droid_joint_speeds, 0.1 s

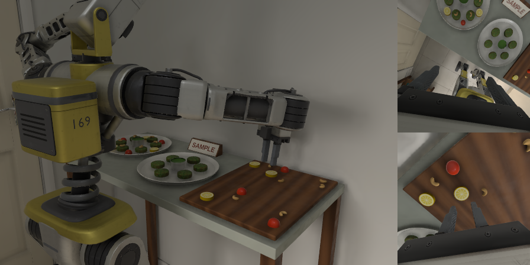R joints 77 44 -81 74 -93 91 -124, 507 -280 72, -12 6 -99, -45 -89 0, 34. L joints 125 64 -70 140 -47 108 -83, 218 218 332, 14 3 -99, 20 -98 0, 110. Torso joints 454. Base. Camera -491 -677 462, 79 54 -27, 56 -83 0

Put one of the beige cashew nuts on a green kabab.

[0.00, 0.30, 0.00, -0.12, -0.33, -0.33, -0.25, 0.69, -0.01, 0.01, 0.00, 0.00, -0.01, 0.00, -0.01, 0.00, 0.000, 0.000, 0.000, 0.00]
